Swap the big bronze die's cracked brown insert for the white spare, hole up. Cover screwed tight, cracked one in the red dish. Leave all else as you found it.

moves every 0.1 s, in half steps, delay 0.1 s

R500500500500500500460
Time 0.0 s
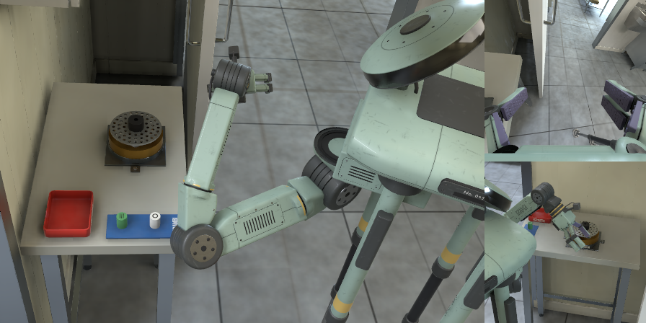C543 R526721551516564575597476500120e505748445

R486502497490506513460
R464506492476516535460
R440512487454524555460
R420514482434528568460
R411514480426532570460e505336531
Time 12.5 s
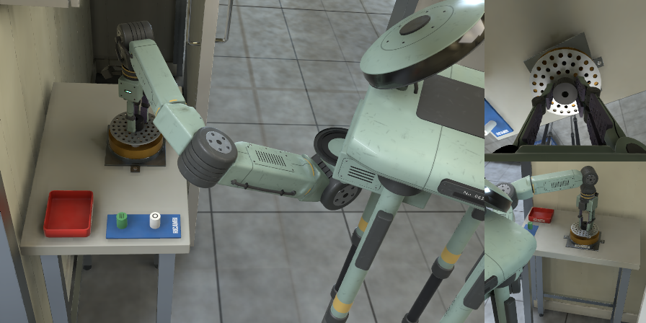C543 R461744537500600500520500598037e507698460

R504500500500376500500e499502498
R504500500502380499500e497508497
R504500500502380499500e499500498
R503500501502378499500e497506499
R503500501502382499500e499502498
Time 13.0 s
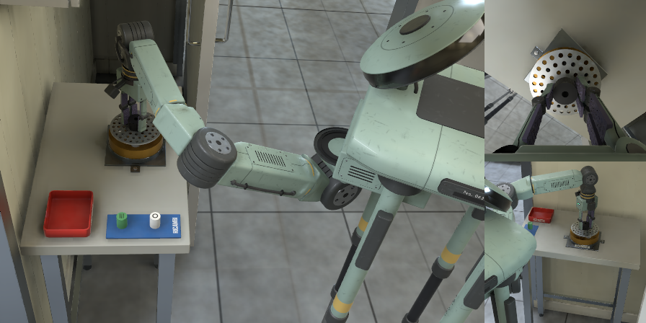C543 R461744536500600499420500560037e507699460

R503500501502398499500
R503500501502420499500
R503500501502454499500
hold
hold
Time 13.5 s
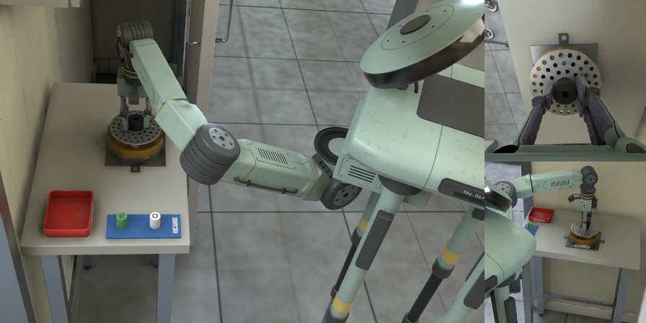C543 R461744536500600500400500492037e508696460

hold
R503500501502500499510
hold
hold
hold
hold
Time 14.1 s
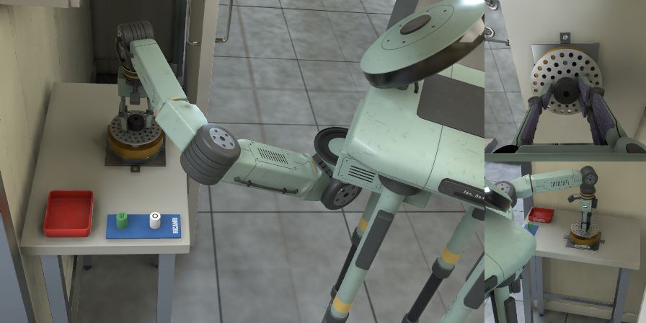C543 R462744536500600500400500492047e508696460

hold
R498500501500518500500
R498500501500548500500
R500500500500578500500
R500500500500602500500
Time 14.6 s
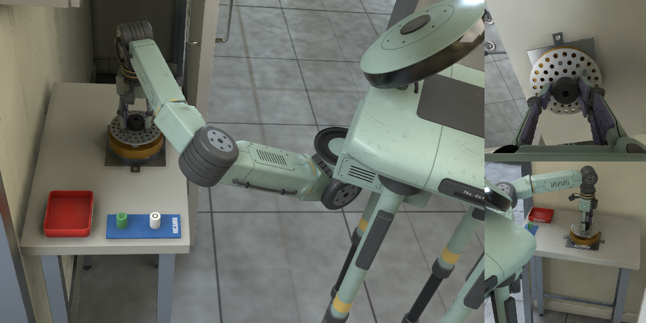C543 R462744537501600500401500516047e507697460

R500500500501616502500e483536501
R500500500501620502500
R500500500498622501500
R500500500498622501500
R500502500500622500500
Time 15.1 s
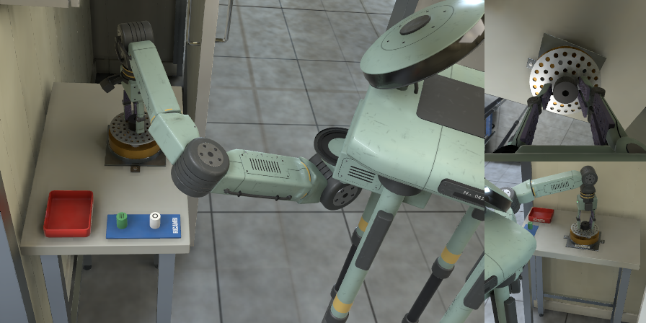C543 R462744536500600500467500594047e504705460

R500502500500620500500e499504498
R500500500500622500500
R502498499500622500500e500500500
R500500500500620500500e503492501
R500500500500620500500
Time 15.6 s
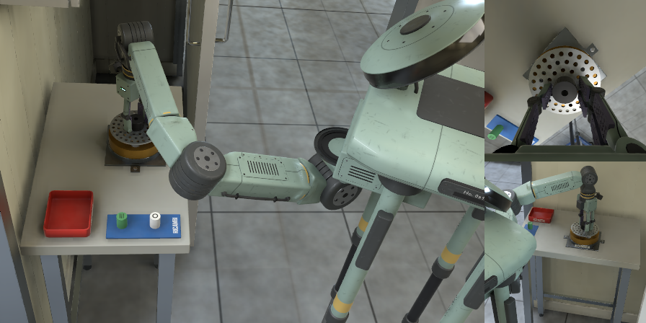C543 R462744536500600500571500571047e502708460

R500500500501620502500e500498500
R498502501500622500500e502498499
R500500500500622500500
R501500502500620500500e500498500
R500500500500620500500
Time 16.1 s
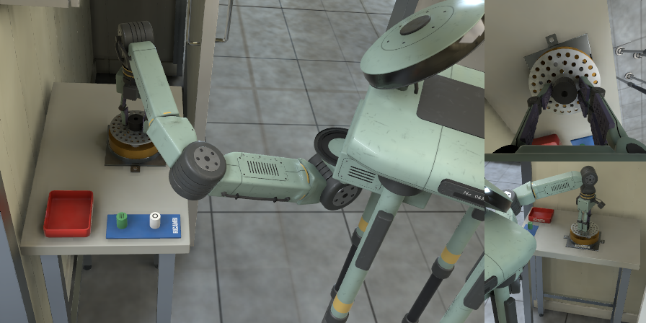C543 R462744537500600500595500468047e502709460

R500498500500622500500e502498499
R500500500500624500500e504494498
R500500500500622500500
R500500500500622500500e499502498
R500502500500622500500e502496499
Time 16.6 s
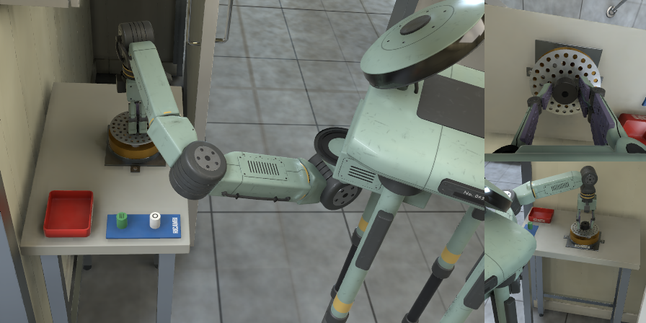C543 R462744537500600500512500401047e503708460

R500500500500612500500
R500500500500596500500
R500500500500564500478
R500500500500530500500
hold
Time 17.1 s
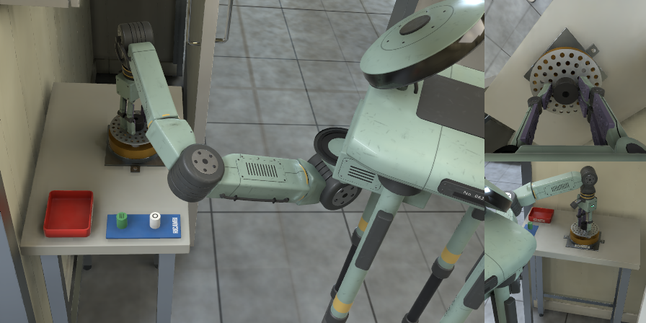C543 R462744537500600500435500424043e502710460

hold
hold
hold
hold
hold
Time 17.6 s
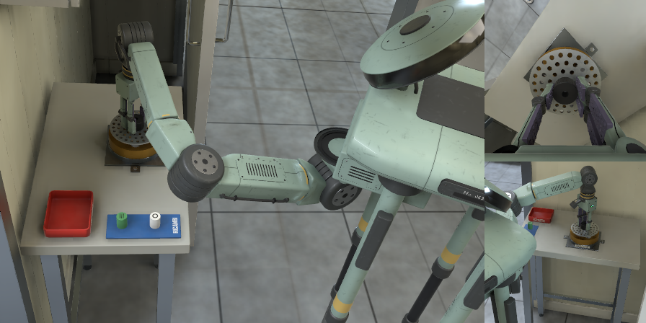C543 R461744536500600500435500424037e502710460

hold
hold
R501500502500468500500
R501500502500434500500
R501500502500406500500
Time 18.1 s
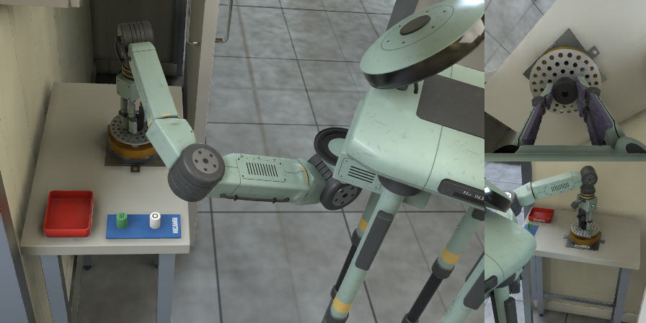C543 R461744536500600500447500415037e502710460

R500500500500388500500
R500500500500380500500
R500500500500378500500e514466498
R500500500500380500500
R500500500500380500500
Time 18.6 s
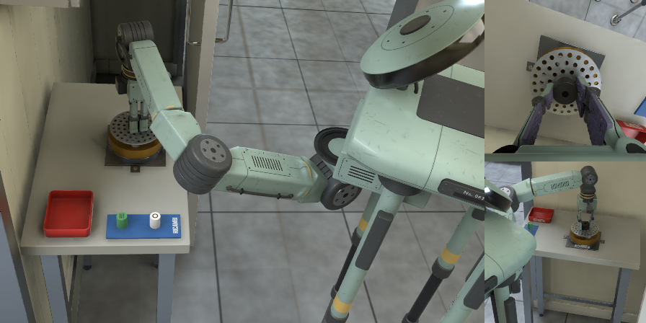C543 R462744537500600500547500412037e505703460

R500500500500378500500e507484501
R502500499500380500500e504492500
R502500499500380500500e502496499
R502500499500378500500e500500500
R502500499500380500500e499502498
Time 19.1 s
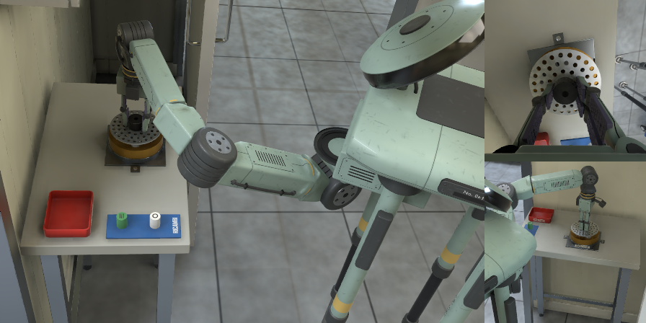C543 R461744537500600500600500504037e507698460

R502500499500380500500e499504498
R502500499500380500500e499504498
R502500499500378500500e499504498
R502500499500380500500
R502500499500380500500e501500497
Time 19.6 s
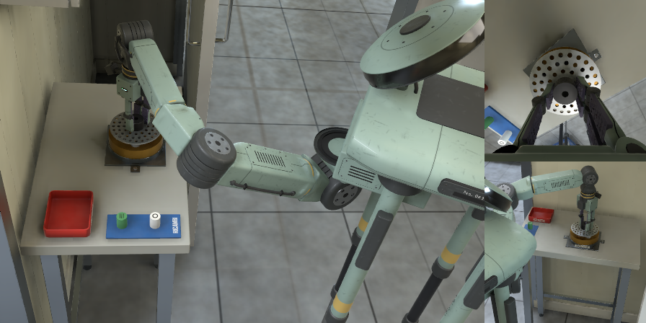C543 R461744537500600500541500591037e506699460

R502500499500378500500
R502500499500378500500e499506498
R503500501500378500500e501502497
R503500501500380500500e497508497
R503500501500378500500
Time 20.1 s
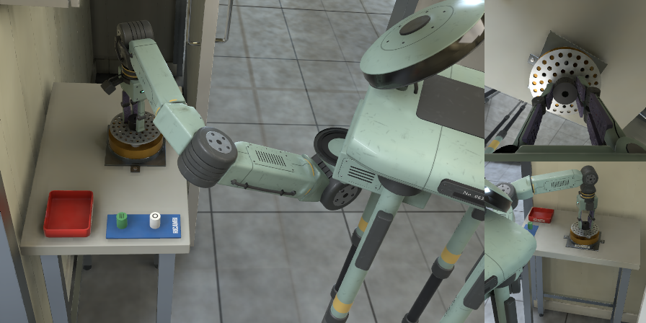C543 R461744536500600500435500576037e507698460

R503500501500384500500e509484500
R503500501500396500500e503500497
R503500501500420500500e497510497
R503500501500454500500
R503500501500484500500
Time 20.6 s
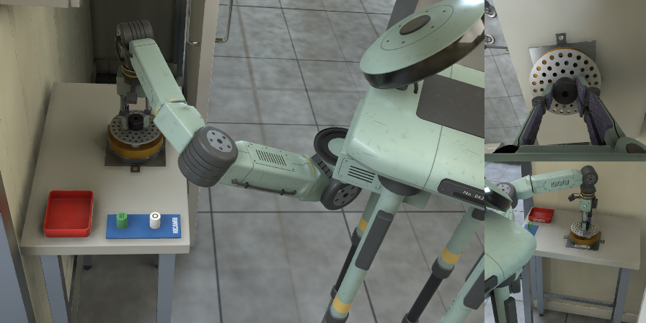C543 R461744536500600500400500495037e507698460

hold
hold
R500500500500500500500
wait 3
R500500500500500500510
hold
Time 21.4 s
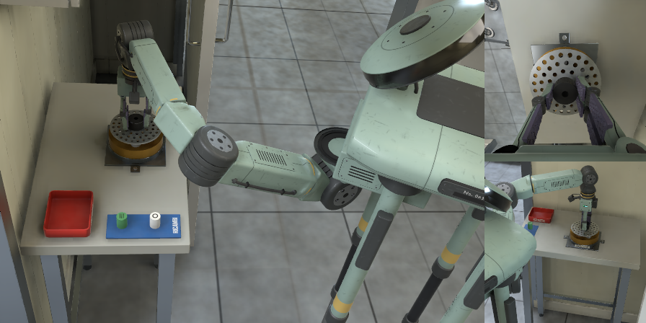C543 R461744536500600500400500492037e507697460

hold
hold
R500500500500504500500
R500500500500528500500
R503500501500558500500
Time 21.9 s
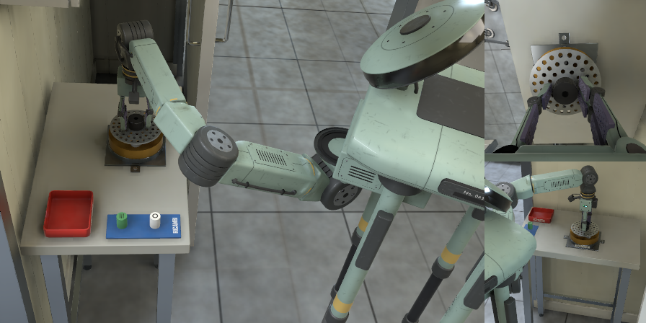C543 R461744536500600500400500495047e507698460

R503500501502588499500
R500500500500608500500
R498500501500618500500
R500500500500622500500
R500502500500622500500
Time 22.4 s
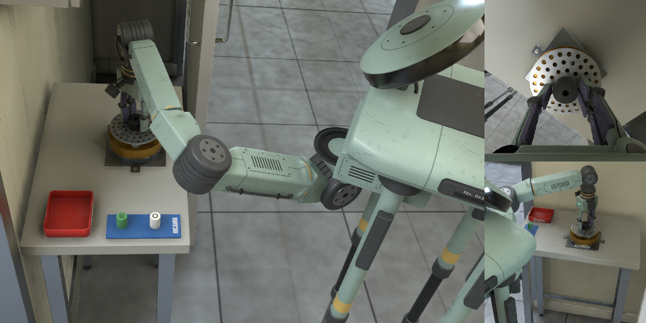C543 R462744537500600500435500576047e504703460

R500502500500620500500
R501500502500622500500e496508502
R500500500500622500500
R500498500501620502500e502496499
R500500500501622502500e504492498
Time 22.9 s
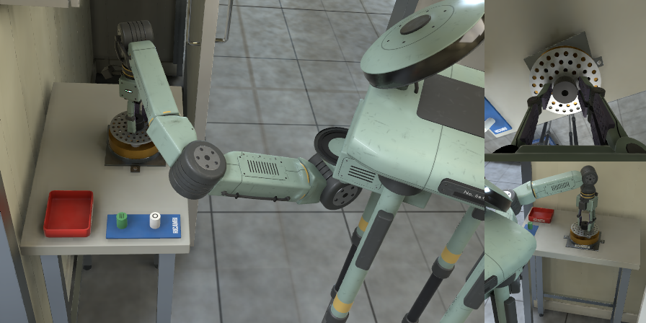C543 R462744537500600500538500592047e502708460

R500500500500624500500
R500500500500622500500e500500500
R500502500500622500500e502496499
R499500498500620500500
R500500500500622500500e502496499
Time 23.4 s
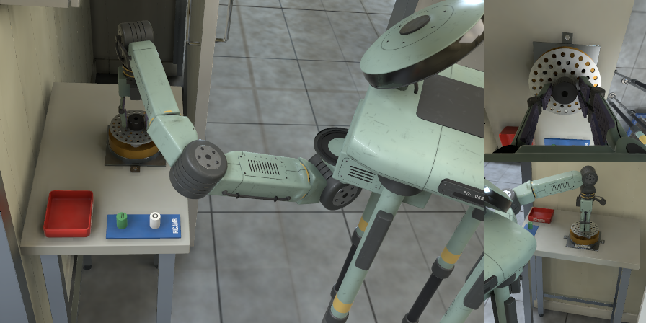C543 R462744536500600500600500504047e503707460

R500500500500620500500
R502498499500624500500e499504498
R500500500500622500500e502496499
R498502501500622500500
R500500500500622500500e502496499
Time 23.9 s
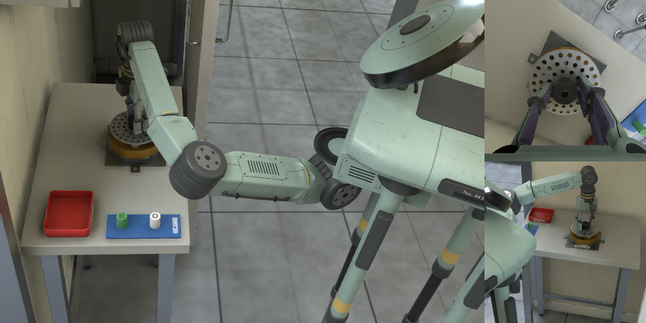C543 R462744536500600500548500412047e503708460

R500500500500622500500e502496499
R500498500500620500500
R501500502500608500500
R500502500500586500478
R500500500500554500500
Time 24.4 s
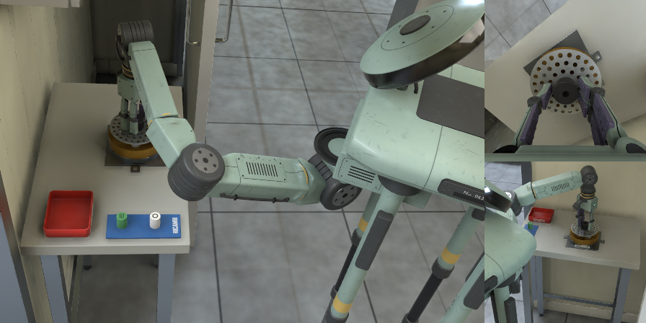C543 R462744537500600500448500415047e502710460

R500500500
R500500500500504500500
hold
hold
hold
